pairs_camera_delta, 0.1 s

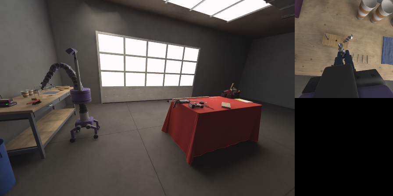R -1937 -181 1808, -58 81 11, -57 -49 66, 11. Base. Camera 624, 5 -96 -28

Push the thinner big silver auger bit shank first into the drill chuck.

position x=+11 y=-14 z=+16 rotation rx=+14.4 ry=-1.4 rz=-9.0 grip=-11 | base forward=+0 left=+0 turn_left=+0.0
